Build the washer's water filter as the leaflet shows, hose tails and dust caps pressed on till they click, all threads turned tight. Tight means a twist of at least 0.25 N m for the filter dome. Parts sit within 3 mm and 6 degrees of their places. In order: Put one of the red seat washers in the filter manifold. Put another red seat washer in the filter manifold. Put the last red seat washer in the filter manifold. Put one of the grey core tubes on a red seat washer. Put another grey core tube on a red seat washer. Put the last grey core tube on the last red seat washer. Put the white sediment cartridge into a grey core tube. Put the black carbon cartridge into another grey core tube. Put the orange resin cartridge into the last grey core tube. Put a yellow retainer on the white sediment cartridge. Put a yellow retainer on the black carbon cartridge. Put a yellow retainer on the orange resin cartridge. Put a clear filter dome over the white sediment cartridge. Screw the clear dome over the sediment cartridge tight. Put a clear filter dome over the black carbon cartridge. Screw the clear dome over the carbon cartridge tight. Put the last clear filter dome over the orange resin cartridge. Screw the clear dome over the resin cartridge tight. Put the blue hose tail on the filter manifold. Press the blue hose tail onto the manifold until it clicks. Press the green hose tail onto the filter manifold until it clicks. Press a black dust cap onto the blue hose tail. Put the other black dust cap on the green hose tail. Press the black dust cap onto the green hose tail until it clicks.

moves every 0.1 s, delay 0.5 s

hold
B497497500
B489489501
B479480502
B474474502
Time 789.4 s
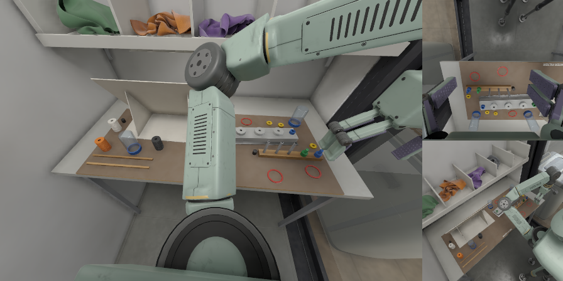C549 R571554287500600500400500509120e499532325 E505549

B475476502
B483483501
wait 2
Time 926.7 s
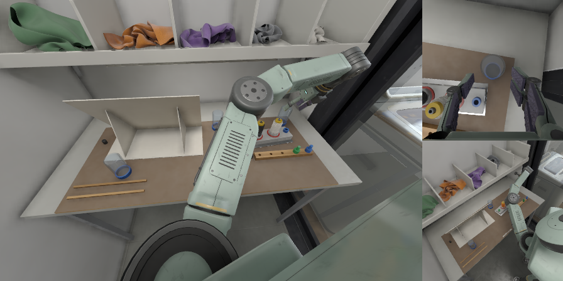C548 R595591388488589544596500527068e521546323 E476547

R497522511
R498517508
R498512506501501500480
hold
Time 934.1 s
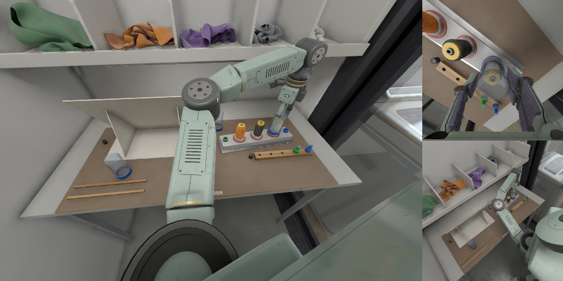C548 R572592368500600500568500573053e493549330 E476547

R500503500500553500500
R500503500500554500500e500510502
R500503500500555500500
R500502500500555500500
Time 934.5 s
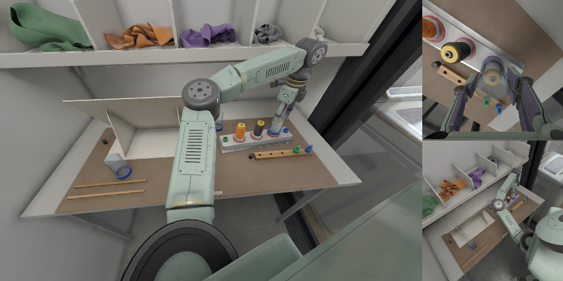C548 R572592368500600500576500565053e493550330 E476547

R500502500500555500500e498497499
R500502500500555500500
R500502500500554500500
R499502500500555500500
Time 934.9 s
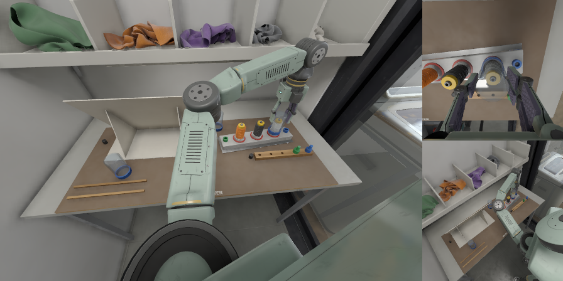C548 R573592368500600500600500498053e493552331 E476547

R499502500500555500500
R499502500500555500500
R500502500500556500500e498495499
R500502500499555500500
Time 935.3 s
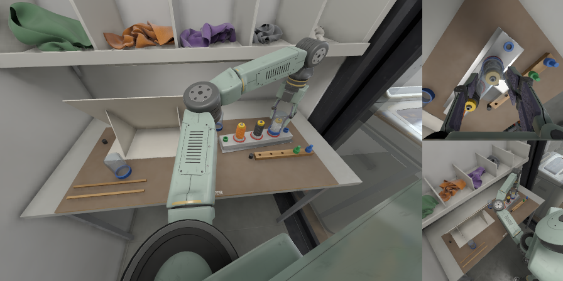C548 R573592368500600500568500427053e494552331 E476547

R499502500499554500500
R499502501499555500500
R499501501499555500500
R500501501500555500500
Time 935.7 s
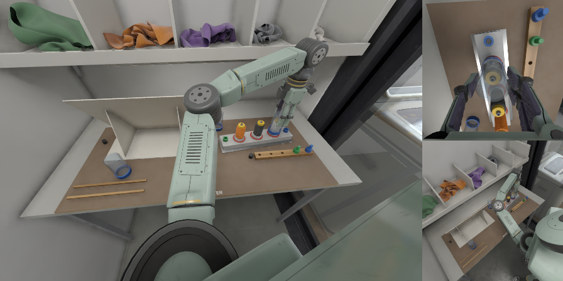C548 R573592368500600500494500400053e494554331 E476547

R500501501500554500500e499493498
R500501501500554500500
R500501501500554500500
R500501501500555500500
